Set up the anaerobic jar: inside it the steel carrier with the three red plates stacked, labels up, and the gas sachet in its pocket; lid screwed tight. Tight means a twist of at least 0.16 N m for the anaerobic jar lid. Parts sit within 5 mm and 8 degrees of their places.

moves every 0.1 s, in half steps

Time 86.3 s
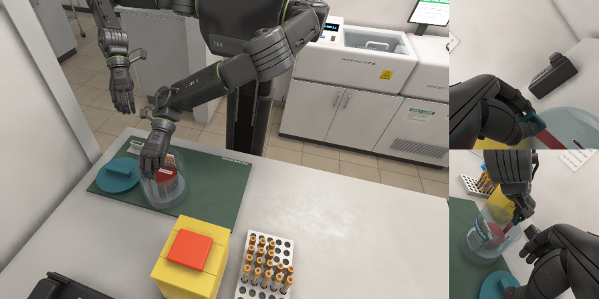C546 R430621410506598480527479406042t513512604i517567606m503567605r489567603l477569592e392567508 L452636357490593465520537591005t513469604i521452606m504451606r491464547l482465543e526564384

L505520509t504480492i497513495e496532499
L505518507e497532500
L505516504e504528498
L504510501e501528498
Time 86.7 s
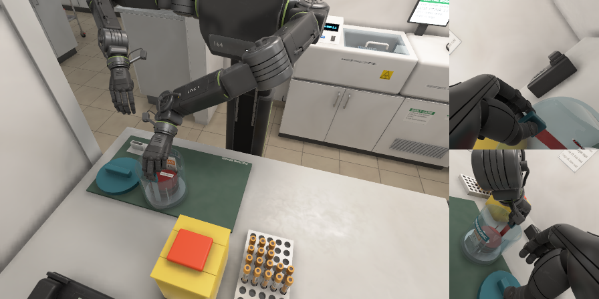C546 R429621410506598480527479406042t513512604i517567606m503567605r489567603l477569592e392567508 L452640358490592463519538590005t513469604i520452606m504451606r491464547l482465543e526569384

L504506501e504520498
L503500500497500500500e503512500
Le496508502
hold
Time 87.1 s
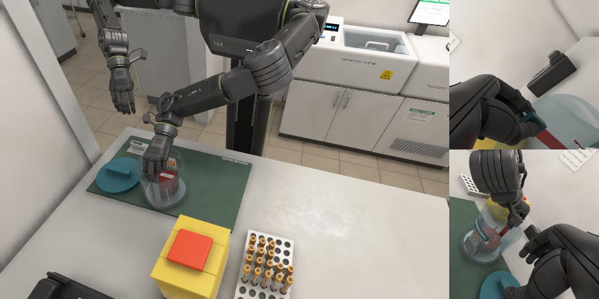C546 R430621410506598480527479406042t513512604i517567606m503567605r489567603l477569592e392566508 L452641358490592463519539590005t513469604i520452606m504451606r491464547l482465543e527572384

hold
R503500503500490503500 L503496503500506503500t503479492
R505500504503478505500 L505494504502510504500
R506502505505466507500 L506496502
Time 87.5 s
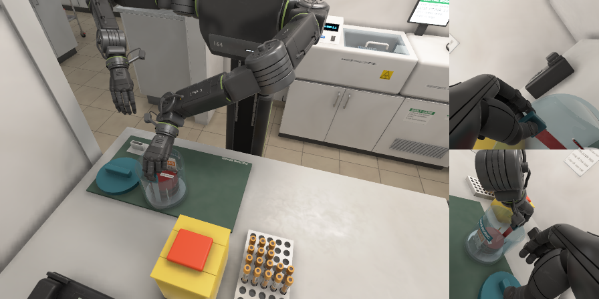C546 R430622411506598481532480407042t513512604i517567606m503567605r489567603l477569592e392566508 L452641359488592463522539590005t513469605i520452606m504451606r491464547l482465543e528572383

R506504505507460508500 L504500501499504502500t502484494i498510496m500507496
R505504504508458509500 L502502501496502502500t500494498i499503499m500502499
R503504505508456509500 L502500504495500503500t500501500i500499500m500499500
R505504504507456511500 L503494505492500504500t500502500i500499500m500499500
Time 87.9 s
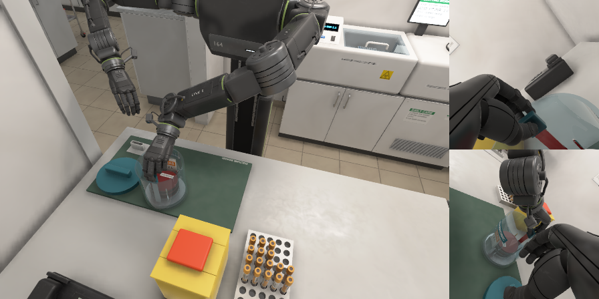C546 R430623412505599487558487419042t513512604i517567606m503567605r489567603l477569592e392565504 L452641358486591462522541589008t513471605i521450606m504450606r491464547l482465543e528572383

R506506505505456509500 L503490505487500503500t500501500i500501500m500501500
R505506504505456509500 L503488503487500503500i500500499m500500499
R505506504505456509500 L501490498490500502500t500503500i500497499m500497499
R506506502507456511500 L500492490t500509500i499490499m500491499r500500502l500500502
